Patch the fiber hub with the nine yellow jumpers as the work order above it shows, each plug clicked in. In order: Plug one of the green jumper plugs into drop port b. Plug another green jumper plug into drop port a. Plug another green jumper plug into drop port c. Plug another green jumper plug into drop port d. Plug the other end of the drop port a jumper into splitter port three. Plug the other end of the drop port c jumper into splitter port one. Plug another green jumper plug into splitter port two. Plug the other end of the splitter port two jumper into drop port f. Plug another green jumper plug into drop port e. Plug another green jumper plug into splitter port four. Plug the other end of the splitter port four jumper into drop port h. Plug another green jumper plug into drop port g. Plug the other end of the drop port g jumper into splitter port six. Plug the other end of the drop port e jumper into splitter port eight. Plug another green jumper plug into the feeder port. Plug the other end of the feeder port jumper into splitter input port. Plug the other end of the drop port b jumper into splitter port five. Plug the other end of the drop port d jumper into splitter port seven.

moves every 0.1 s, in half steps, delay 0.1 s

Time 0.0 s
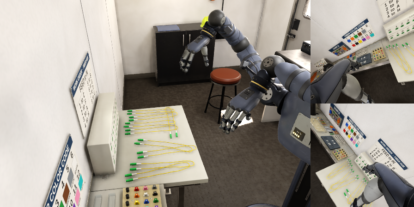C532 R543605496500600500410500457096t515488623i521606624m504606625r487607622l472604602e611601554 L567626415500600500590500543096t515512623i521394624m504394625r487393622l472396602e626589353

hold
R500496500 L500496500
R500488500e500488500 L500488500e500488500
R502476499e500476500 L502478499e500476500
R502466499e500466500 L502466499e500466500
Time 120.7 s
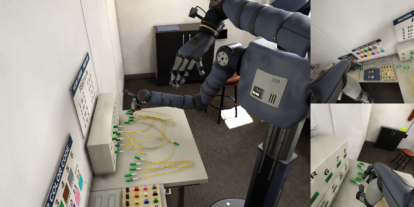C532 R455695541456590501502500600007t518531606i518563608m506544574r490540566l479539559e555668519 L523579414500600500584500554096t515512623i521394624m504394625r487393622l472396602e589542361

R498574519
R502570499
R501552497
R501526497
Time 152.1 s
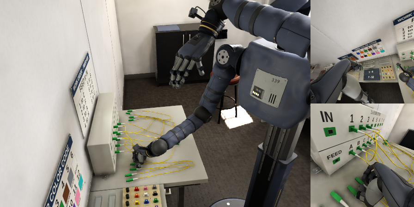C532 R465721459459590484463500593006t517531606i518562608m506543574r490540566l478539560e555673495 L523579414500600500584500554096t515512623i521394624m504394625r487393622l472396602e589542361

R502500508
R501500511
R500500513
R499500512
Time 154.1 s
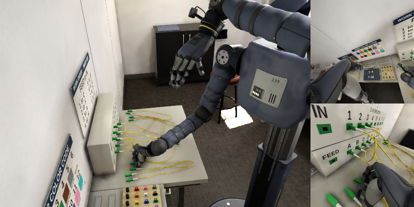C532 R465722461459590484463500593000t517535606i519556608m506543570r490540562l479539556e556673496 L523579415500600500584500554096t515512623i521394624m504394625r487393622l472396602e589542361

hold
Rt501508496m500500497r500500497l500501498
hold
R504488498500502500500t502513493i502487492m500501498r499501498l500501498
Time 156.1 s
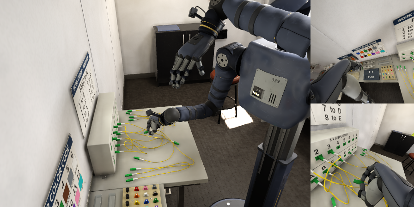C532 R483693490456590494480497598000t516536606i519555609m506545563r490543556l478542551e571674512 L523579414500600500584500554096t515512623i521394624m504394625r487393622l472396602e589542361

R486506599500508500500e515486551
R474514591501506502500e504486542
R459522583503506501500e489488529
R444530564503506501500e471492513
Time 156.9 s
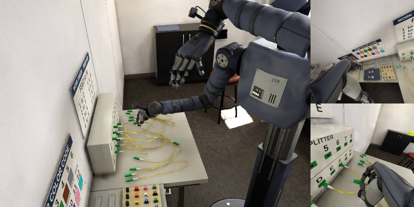C532 R464703520456590498488496599000t516536606i519555609m506545563r490543556l478542551e565669524 L523579414500600500584500554096t515512623i521394624m504394625r487393622l472396602e589542361

R438528504503502501500e446492479
R443524500
R448520498500500500500
R454516497
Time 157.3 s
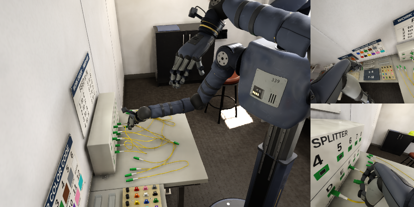C532 R450709521456590500489495599000t516536606i519555609m506545563r490543556l478542551e553668519 L523579414500600500584500554096t515512623i521394624m504394625r487393622l472396602e589542361

R461512496
R474506497
hold
hold
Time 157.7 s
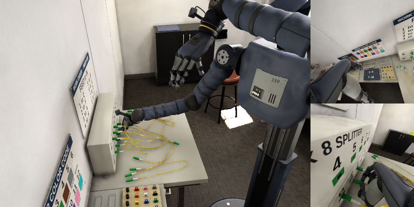C532 R443712521456590500489495599000t516536606i519555609m506545563r490543556l478542551e546666515 L523579414500600500584500554096t515512623i521394624m504394625r487393622l472396602e589542361

hold
hold
R500500500500504500500
R499500498500506500500
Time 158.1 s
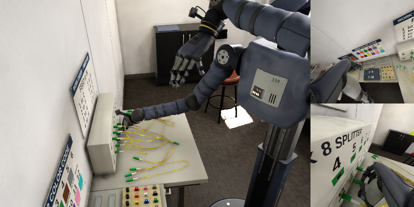C532 R443712521456590500490495599000t516536606i519555609m506545563r490543556l478542551e546666515 L523579414500600500584500554096t515512623i521394624m504394625r487393622l472396602e589542361

R499500498500506500500
R500500500500506500500
R501498502500508500500
R501498502500508500500
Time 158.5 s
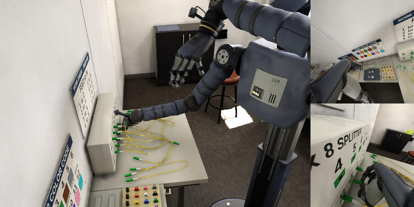C532 R443712521456590502495495600000t516536606i519555609m506545563r490543556l478542551e544666513 L523579414500600500584500554096t515512623i521394624m504394625r487393622l472396602e589542361

R500500500500506500500
R500500500500506500500
hold
hold
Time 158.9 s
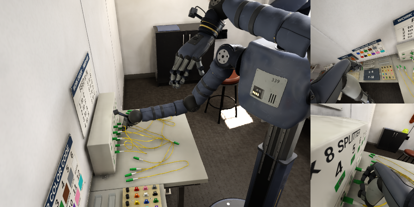C532 R443711521456590504500495600000t516536606i519555609m506545563r490543556l478542551e543665511 L523579414500600500584500554096t515512623i521394624m504394625r487393622l472396602e589542361

R496500500
R491500500
R490498498
R493498499
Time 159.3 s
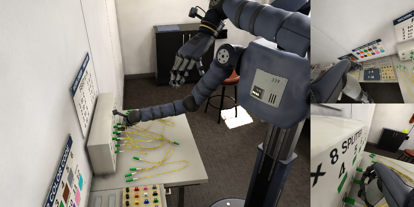C532 R441712521456590504500495600000t516536606i519555609m506545563r490543556l478542551e542665511 L523579414500600500584500554096t515512623i521394624m504394625r487393622l472396602e589542361

R493500499
R493500499
R492498497
R492498497
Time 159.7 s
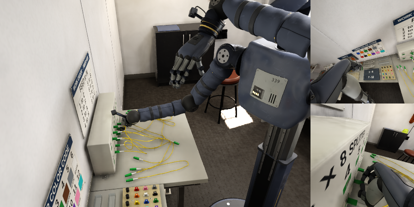C532 R440712521456590504500495600000t516536606i519555609m506545563r490543556l478542551e540664510 L523579414500600500584500554096t515512623i521394624m504394625r487393622l472396602e589542361

R492498497
hold
hold
hold
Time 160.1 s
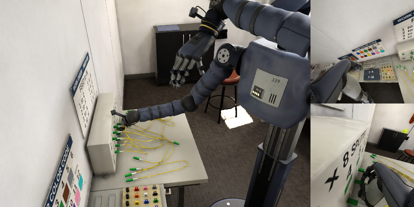C532 R440711521456590504500495600000t515536606i519555609m506545563r490543556l478542551e540664510 L523579415500600500584500554096t515512623i521394624m504394625r487393622l472396602e589542361

hold
R492498497t505518489i504482486
R489496494t505516491i503484488
R489498494t505515492i503485489
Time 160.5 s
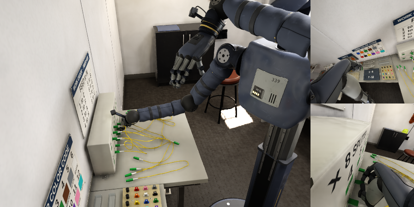C532 R439711521457590504500495600000t515536606i519555609m506545563r490543556l478542551e539664509 L523579415500600500584500554096t515512623i521394624m504394625r487393622l472396602e589542361

Rt504511494i503488492
R497502499t501504499i501496498
R505502502t499499500i500501500
R507504501t499498500i500502500
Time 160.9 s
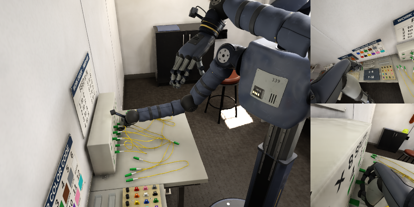C532 R439711520456590504500495600000t515535606i518556609m506545563r490543556l478542551e539664509 L523579414500600500584500554096t515512623i521394624m504394625r487393622l472396602e589542361

Rt500496500i500504500
R509502500497496499500t500496501i500504500
R513506500496490500500t500497500m500500501r500500501
R516508501494488501500t501501500i499503499m500499505r500497503l500500503
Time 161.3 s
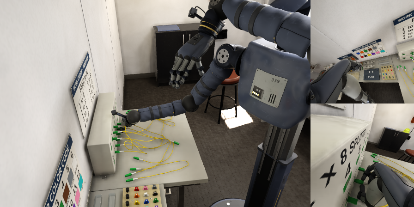C532 R441712520457590502497497600006t515531607i519560609m506545563r490543556l478542551e541664510 L523579414500600500584500554096t515512623i521394624m504394625r487393622l472396602e589542361

R516506501494490501500t502502500m500499506r500498506l501498505
R511504499496494500500t502502500i500501499m500500506r500500504l500499503
Rm500500506r500500503l501498504
Ri500499500m500500502r500500502
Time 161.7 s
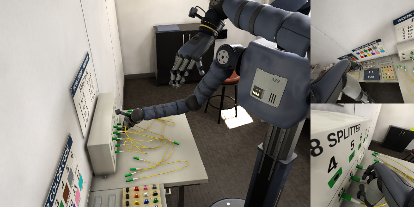C532 R443713520456590496491500600005t517533607i518562608m506544569r490541561l478541555e546666514 L523579415500600500584500554096t515512623i521394624m504394625r487393622l472396602e589542361

Rt500503500i500495500m500499504r500499505l501499504
Rt500504500
Rt501504500i501494500
Ri501494500
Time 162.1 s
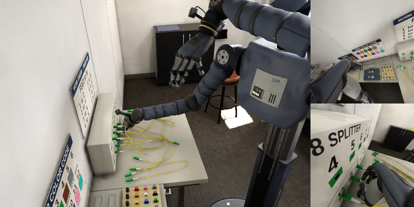C532 R443713520456590496491500600000t517536607i518558608m506543573r490540565l479539559e546666514 L523579414500600500584500554096t515512623i521394624m504394625r487393622l472396602e589542361

Ri501494499
Rt500497500i500499499
Rt500502497i500496496m500500499r500500499l500500499
Rt501507495i502493495m500500497r500500497l500500497
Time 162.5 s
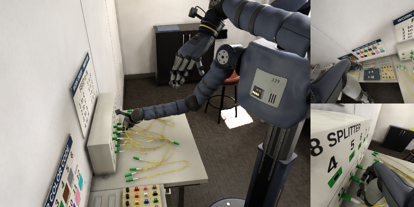C532 R443713520456590496491500600000t518535607i519555608m506543574r490540566l479539559e546666514 L523579414500600500584500554096t515512623i521394624m504394625r487393622l472396602e589542361

Rt501511494i502490494
R498498501m500500497r500500497
R493498499t501510495i500490495m500500497r500500497l501501498
R488498497i500490495m500500497l501501498
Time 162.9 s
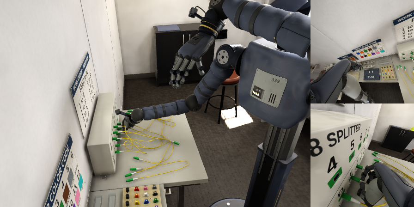C532 R443713521457590496491500600000t518538605i521553607m506543570r490540562l479539556e546666514 L523579415500600500584500554096t515512623i521394624m504394625r487393622l472396602e589542361

R484496494m500500497r500500497l501501498
R481496493m500500497r500500497l500500498
R481498491
R479498492t503509496m500500497r500501498l500500498
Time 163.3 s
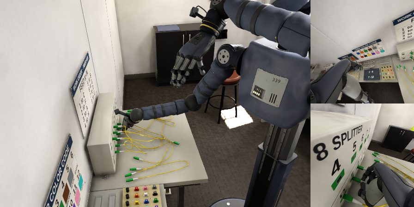C532 R442713520457590496492500600000t516538604i519553607m507544567r490540559l479540554e544665513 L524579415500600500584500554096t515512623i521394624m504394625r487393622l472396602e589542361

R476498491
hold
Rm500501498r499501499l500501499
hold
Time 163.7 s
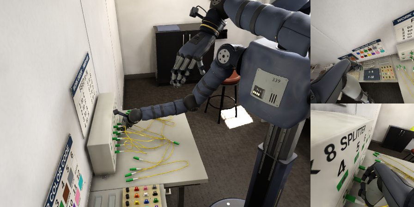C532 R441713520457590496492500600000t516538604i519553608m507544564r490541557l479541552e543665512 L524579415500600500584500554096t515512623i521394624m504394625r487393622l472396602e589542361

R483496492
R484496494t504508497r500501499l500501499
R492498497
R500500500t503506497i502492495e507500515
R503500501t501502499i501497499l500499500e506500513
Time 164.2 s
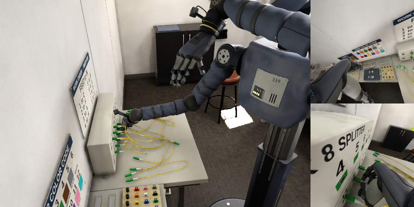C532 R441713520456590496492501600000t517538605i519553608m507545563r490542556l478542551e543665512 L523579415500600500584500554096t515512623i521394624m504394625r487393622l472396602e589542361

R502498499t499499500i500501500r500499501l500499501
R501496497t499498500i499502500
R504492498t499497501i499503499
R513476500t499496501i499503499
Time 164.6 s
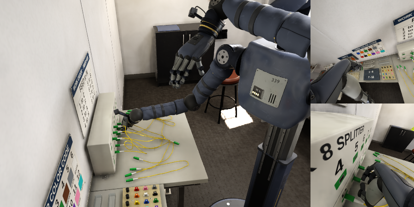C532 R442713520456590496491501600000t516536605i519556609m507545563r490541557l478541552e544665514 L523579414500600500584500554096t515512623i521394624m504394625r487393622l472396602e589542361

R524462504t500495501i498508499m500499505r500500502l500500502 L500500500
R538462507t501497500i499506500m500498507r500499506l500500503
R553466509t502498500m500499509l501498505 L503500501
R562468520500498500500m500500506r500500503l501499503
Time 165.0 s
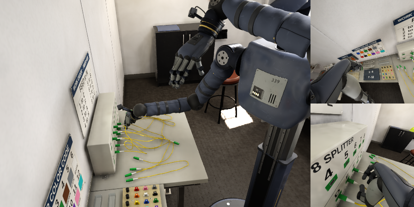C532 R448706521456590496491500600006t516532606i518563608m507543568r490540561l478541554e549666517 L523579414500600500584500554096t515512623i521394624m504394625r487393622l472396602e589542361

R562468538500496500500t501499501m500501504r500500502e559500552
R543472568500492500500m500501502r500500502l500500502
R518478595500490500500m500500502
R504498604500490500500r500500502
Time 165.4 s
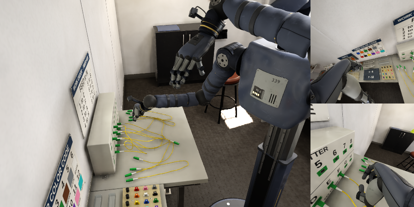C532 R459699532456590494487500599007t517531606i518563608m507544573r490540564l478540557e561666528 L523579414500600500584500554096t515512623i521394624m504394625r487393622l472396602e589542361

R498522600500490500500r500500502l500500501
R498540587502490499500e516478539
R500550566502492499500l501500501e510484526
R501550539e503496507
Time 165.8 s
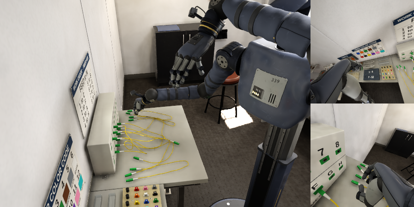C532 R459705553457590491479500598007t518531606i518563608m507543574r490540566l478540559e566661538 L523579415500600500584500554096t515512623i521394624m504394625r487393622l472396602e589542361

R501546517l501499501
R502528504
R502508499500500500500
hold
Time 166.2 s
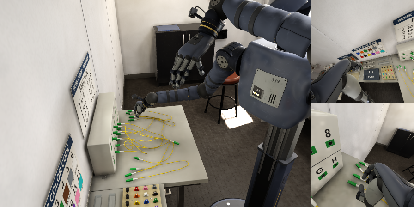C532 R459713557457590490478500598007t518531606i518563608m507543574r490540566l479539560e566661539 L523579414500600500584500554096t515512623i521394624m504394625r487393622l472396602e589542361

hold
R488510499500502500500
R476522496500504500500t500501500
R473528495500504500500
R478528495500504500500
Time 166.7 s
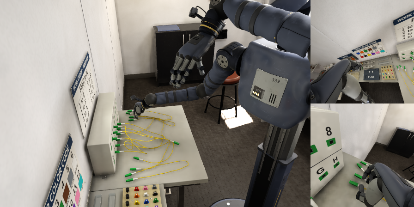C532 R457715556457590491479500598007t518531606i518563608m507543574r490540566l479539560e563662537 L523579415500600500584500554096t515512623i521394624m504394625r487393622l472396602e589542361

R485528496
R495524498
R499514498
R501504497
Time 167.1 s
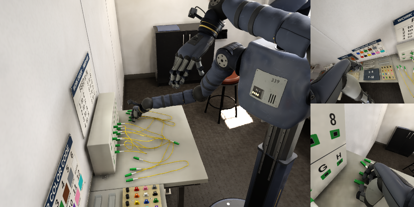C532 R453721556457590491481500598006t518532606i518563608m507543574r490540566l479539560e558663533 L523579414500600500584500554096t515512623i521394624m504394625r487393622l472396602e589542361

R502502490
R502502486i500499500
R502502486
R503502488500502500500
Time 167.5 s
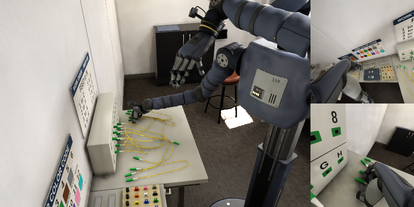C532 R453721554457590492481500598006t518532606i518563608m507543574r490540566l479539560e559664532 L523579415500600500584500554096t515512623i521394624m504394625r487393622l472396602e589542361

R502504495t500499500
R499504503
hold
hold
